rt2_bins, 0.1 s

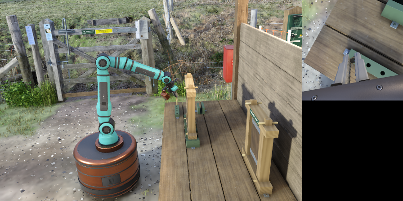R 560 433 136, 19 41 -89, 92 -39 1, 11. Base. Camera 1536 -1554 1011, -49 78 -38, 86 50 -8

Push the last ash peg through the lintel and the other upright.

0 131 115 141 123 112 145 255 128 128 128
